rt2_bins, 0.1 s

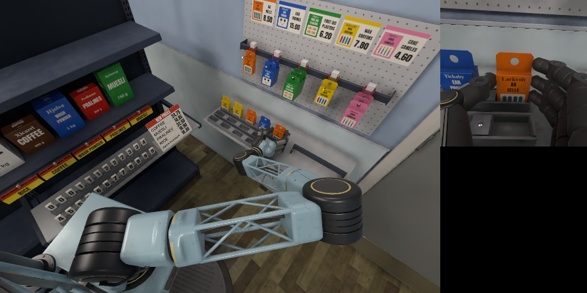R 791 -291 48, 92 -38 -14, -38 -92 0, 52, tips 0 -38 175, 30 36 178, 0 37 178, -30 37 178. Base. Camera 43 -285 835, 57 24 -78, 35 -94 -4

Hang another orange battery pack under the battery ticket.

0 128 128 128 128 128 128 193 128 128 128 128 128 128 128 128 128 128 128 128 128 128 128
